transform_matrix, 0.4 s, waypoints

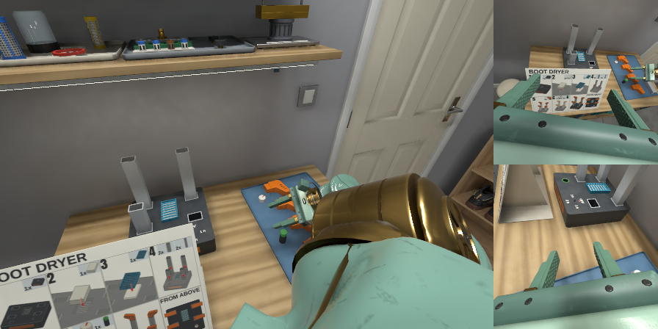R 249 -521 166, 74 38 -55, 62 -71 34, 56. L 397 37 505, 45 -69 -57, -83 -56 3, 110. Base. Head -58 36. Camera 75 -75 703, 42 -69 -59, -85 -52 0
right matrix: 0.265 0.616 0.742 0.249 0.595 -0.710 0.377 -0.521 0.759 0.341 -0.555 0.166; gripper: 0.056
left matrix: 0.340 -0.827 0.447 0.397 -0.459 -0.561 -0.689 0.037 0.821 0.028 -0.571 0.505; gripper: 0.110
base: 0.000 0.000 0.000
head: -1.018 0.630

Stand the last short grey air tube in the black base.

right matrix: 0.404 0.236 0.884 0.150 0.246 -0.959 0.144 -0.568 0.881 0.159 -0.445 0.142
left matrix: 0.341 -0.827 0.447 0.397 -0.459 -0.561 -0.688 0.037 0.820 0.030 -0.572 0.505
